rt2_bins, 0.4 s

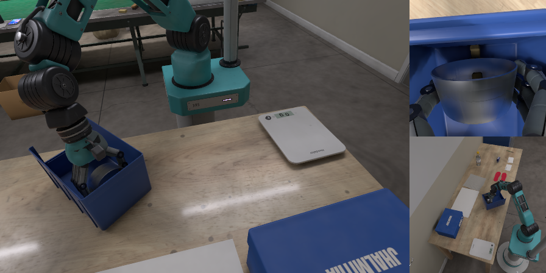R 474 -280 926, 24 19 -95, 62 -79 0, 78, tips 0 -49 122, 19 46 123, 0 43 123, -19 41 123. Camera 869 -121 1360, -74 13 -66, 22 97 -5

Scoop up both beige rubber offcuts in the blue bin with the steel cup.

0 125 125 116 126 131 128 103 128 128 128 128 128 128 128 128 128 128 128 128
